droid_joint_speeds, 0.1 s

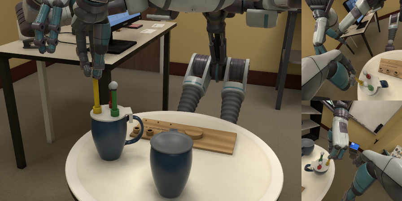R joints 98 58 -37 130 -117 103 -126, 646 -253 280, 0 0 -100, 100 0 0, 119, tips 21 -13 152, 30 130 154, 6 130 155. L joints 134 17 -91 79 131 -79 -69, 718 -127 239, 1 1 -100, 62 79 1, 8, tips 21 -42 152, 34 -71 155, 8 -70 154. Torso joints 282. Camera 1345 269 474, -85 -35 -40, -38 93 1

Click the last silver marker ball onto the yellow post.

[0.00, 0.00, 0.00, 0.00, 0.00, 0.00, 0.00, 0.00, 0.000, 0.000, 0.000, 0.000, 0.000, 0.000, 0.000, 0.000, 0.000, -0.02, 0.01, 0.00, 0.03, -0.02, 0.02, 0.01, 1.00, 0.000, 0.000, 0.000, 0.000, 0.000, 0.000, 0.000, 0.000, 0.000, 0.000]
